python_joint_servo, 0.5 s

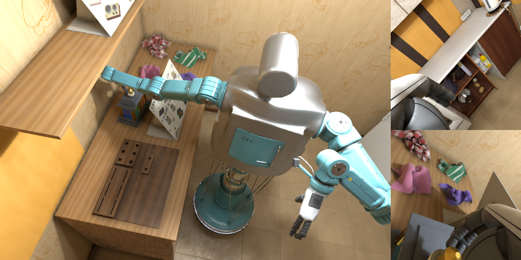R joints -18 54 95 35 -18 -104 109, -145 -749 203, 0 -1 -100, -90 44 0, 23, tips 13 27 124, 23 64 125, 6 65 125. L joints 79 43 -50 137 66 -115 76, 376 172 473, 0 0 -100, -100 0 0, 96, tips 15 12 123, 21 -106 124, 4 -106 125. Torso joints 464. Base. Camera 722 -114 1271, -56 -14 -82, -33 94 7
right.servo_j([-0.323, 0.949, 1.654, 0.616, -0.316, -1.812, 1.897])
right.gripper.move(0.023)
right.move_thumb(0.013, 0.027, 0.124)
right.move_index(0.023, 0.064, 0.125)
right.move_middle(0.006, 0.065, 0.125)
left.servo_j([1.382, 0.750, -0.870, 2.397, 1.155, -2.007, 1.332])
left.gripper.move(0.096)
left.move_thumb(0.015, 0.012, 0.123)
left.move_index(0.021, -0.106, 0.124)
left.move_middle(0.004, -0.106, 0.125)
torso.move(0.464)
base.move(0.000, 0.000, 0.000)

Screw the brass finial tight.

right.servo_j([-0.328, 0.981, 1.668, 0.550, -0.315, -1.798, 1.913])
right.gripper.move(0.025)
right.move_thumb(0.013, 0.026, 0.124)
right.move_index(0.023, 0.065, 0.125)
right.move_middle(0.006, 0.066, 0.125)
left.servo_j([1.383, 0.749, -0.870, 2.397, 1.156, -2.009, 1.333])
